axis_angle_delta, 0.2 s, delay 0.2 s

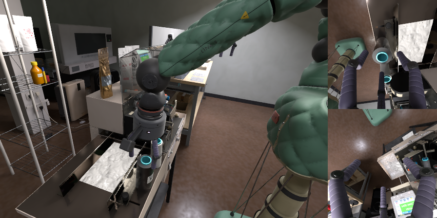R 470 -152 1301, 0 0 -100, 0 100 0, 102. L 623 391 1057, 6 -6 -100, 94 34 3, 74. Camera 484 745 1394, 24 -87 -43, -95 -31 8

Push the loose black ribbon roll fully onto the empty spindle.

right position: 0.0 0.0 0.0; rotation: 0.47 -0.87 0.17 0.1; gripper: 10.2
left position: 0.1 -0.2 -2.6; rotation: -0.04 -1.00 0.00 0.6
